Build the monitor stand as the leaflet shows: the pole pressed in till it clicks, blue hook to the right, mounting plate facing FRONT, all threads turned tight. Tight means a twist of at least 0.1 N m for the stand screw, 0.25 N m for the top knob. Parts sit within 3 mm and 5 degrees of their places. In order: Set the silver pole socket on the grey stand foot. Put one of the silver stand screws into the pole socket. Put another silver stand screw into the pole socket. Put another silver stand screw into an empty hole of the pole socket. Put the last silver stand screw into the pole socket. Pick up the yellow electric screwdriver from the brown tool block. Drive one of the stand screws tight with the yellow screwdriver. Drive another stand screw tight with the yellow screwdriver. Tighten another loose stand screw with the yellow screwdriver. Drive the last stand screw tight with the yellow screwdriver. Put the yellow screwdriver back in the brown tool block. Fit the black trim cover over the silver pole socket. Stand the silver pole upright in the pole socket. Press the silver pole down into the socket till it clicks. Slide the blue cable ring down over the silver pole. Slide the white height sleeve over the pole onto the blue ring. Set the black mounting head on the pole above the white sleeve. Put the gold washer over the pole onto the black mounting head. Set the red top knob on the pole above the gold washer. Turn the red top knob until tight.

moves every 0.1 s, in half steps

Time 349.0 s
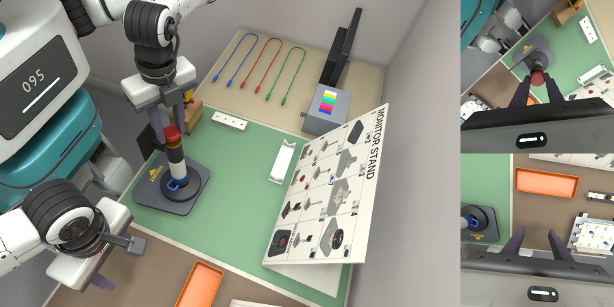C555 R452650286500600500459500409062e397571235 L471630353500600500586500551038e487578425

L502504500500602498500e502510498
L502504500500564500500
hold
hold
hold
L500502500
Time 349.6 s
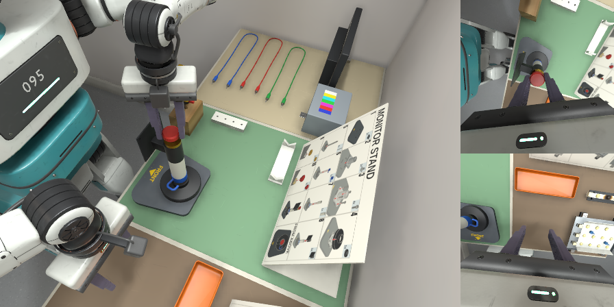C555 R451650286500600500459500409062e397571235 L471630353500600500600500505038e488580425

L500502500500502498510
hold
hold
hold
hold
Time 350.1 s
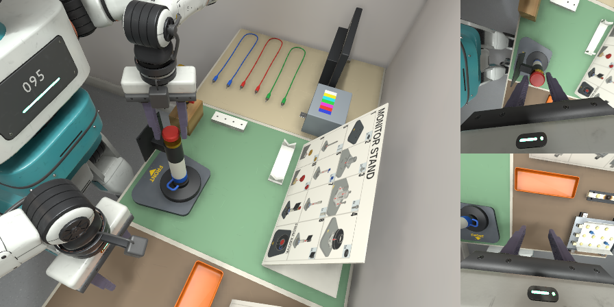C555 R452650286500600500459500409062e397571235 L471630353500600500600500505048e488580425

L500500500500500500500
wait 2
L500500498500492500500
L500500498500454500500
L500500500500414500500e495482503
L500500500500396500500
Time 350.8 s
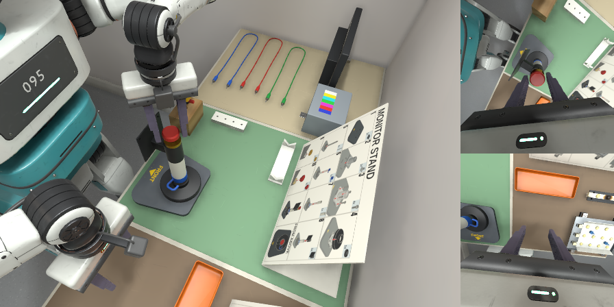C555 R452650286500600500459500409062e397571235 L471630353500600500593500538048e487578425

L500500500500392500500
L500500500500392500500e493476505
L500500500500392500500
L500500500500392500500
L500500500500392500500e493478505
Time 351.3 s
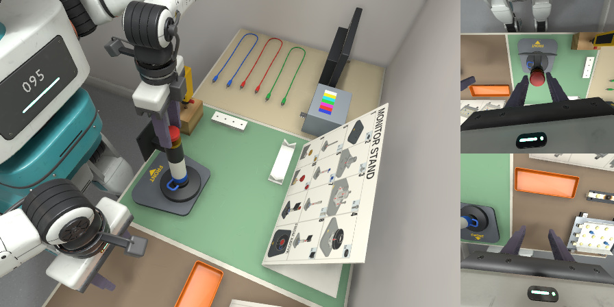C555 R452650286500600500459500409062e397571235 L471630353500600500516500599048e486573426

L500500500500392500500
L500500500500392500500
L500500500500392500500e491478505
L500498500500392500500
L500500500500392500500e489474504
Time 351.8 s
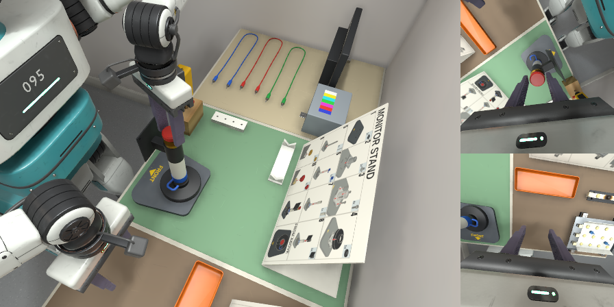C555 R452650286500600500459500409062e397571235 L471630353500600500424500565048e483566427

L500500500500392500500
L500500500500392500500e488474502
L500500500500392500500
L500500500500392500500e486472502
L500500500500392500500
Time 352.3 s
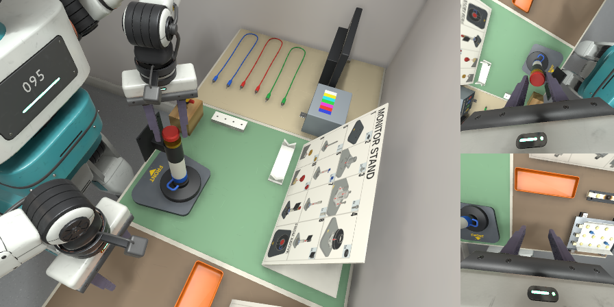C555 R452650286500600500459500409062e397571235 L472630353500600500405500469048e480559428

L500500500500392500500
L500500500500392500500e484472499
L500498500500390502500
L500498500500392500500e480470499
L500500500500392500500
